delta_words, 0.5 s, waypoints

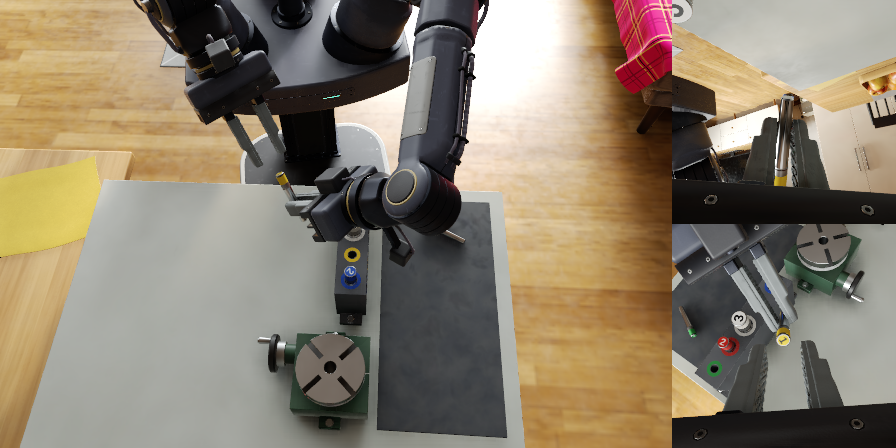R -123 617 455, 38 77 -51, -83 5 -55, 26. L -83 680 406, -70 62 36, -60 -22 -77, 10. Camera 874, -4 88 48, 100 5 0

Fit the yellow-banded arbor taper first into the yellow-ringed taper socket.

R right 16 down 33 near 21 L right 0 close 10
